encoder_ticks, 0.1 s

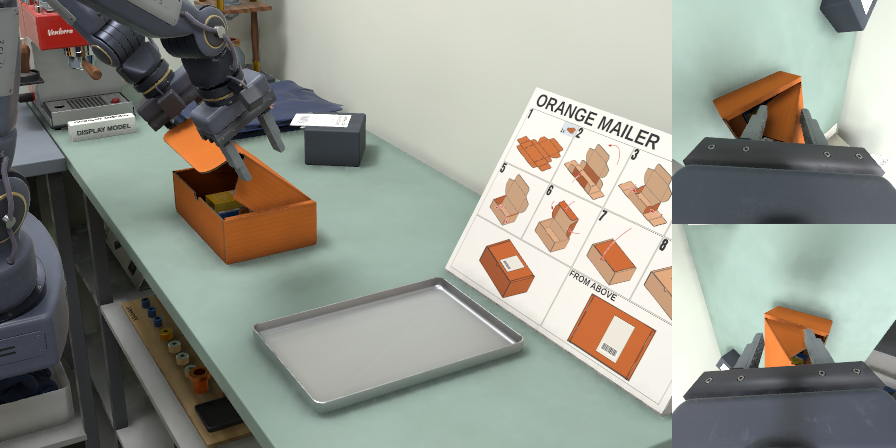R joints -32 13 -18 115 -26 32 -73, 464 -138 174, 43 12 -89, -87 -20 -45, 58. L joints -40 21 -28 125 -67 7 -32, 473 109 128, 59 -18 -79, 75 -25 61, 47. Torso joints 463. Base. Camera 3 -1289 625, 41 81 -41, 89 -46 0
1679,2198,1839,3361,1755,2417,1219,58,1595,2284,1734,3475,1280,2124,1681,47,463,0,0,2048

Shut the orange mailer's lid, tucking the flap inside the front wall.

1663,2246,1869,3227,1841,2659,1237,71,1598,2286,1737,3474,1282,2124,1679,47,462,0,0,2048
